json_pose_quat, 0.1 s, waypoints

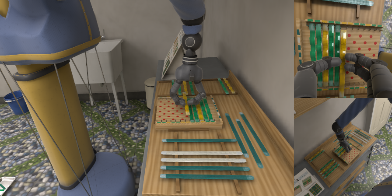R 664 -42 65, -5 -14 -99, -97 -23 8, 7, tips 0 -16 159, 15 13 160, -15 14 160. Base. Camera 797 -789 499, -34 82 -46, 94 34 -9
{"arm": {"position": [0.664, -0.042, 0.065], "rotation": [0.070, 0.783, -0.617, 0.021], "gripper": 0.007, "thumb": [0.000, -0.016, 0.159], "index": [0.015, 0.013, 0.160], "middle": [-0.015, 0.014, 0.160]}, "base": [0.000, 0.000, 0.000]}

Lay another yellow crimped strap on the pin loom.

{"arm": {"position": [0.665, -0.049, 0.064], "rotation": [0.071, 0.784, -0.616, 0.019], "gripper": 0.000, "thumb": [0.000, -0.012, 0.156], "index": [0.015, 0.010, 0.159], "middle": [-0.015, 0.011, 0.159]}}
